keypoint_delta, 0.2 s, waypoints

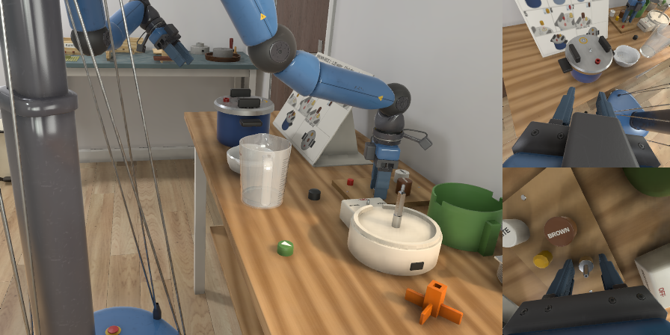R 335 458 1038, 0 100 0, -9 0 -100, 47. L -202 251 1521, 69 67 -28, -38 1 -93, 42. Base. Camera 488, 2 37 93, 100 -5 0

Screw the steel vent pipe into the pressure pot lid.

R500500500497501460504501540 L500500500 B500500500
